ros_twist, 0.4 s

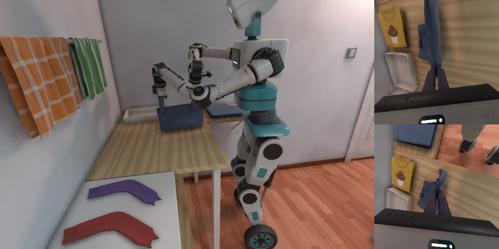R 384 -70 954, 12 -35 -93, -28 88 -37, 9. L 573 -15 953, 12 -34 -93, -28 89 -36, 8. Base. Camera 343 1086 1322, 7 -92 -40, -100 -5 -6

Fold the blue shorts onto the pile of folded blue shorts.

right_twist: {linear: {x: 0.042, y: -0.054, z: 0.078}, angular: {x: -0.12, y: -0.04, z: 0.22}}
right_gripper: {position: 0.006}
left_twist: {linear: {x: 0.026, y: -0.004, z: 0.078}, angular: {x: -0.13, y: -0.05, z: 0.21}}
left_gripper: {position: 0.005}
cmd_vel: {linear: {x: 0.000, y: 0.000}, angular: {z: 0.000}}
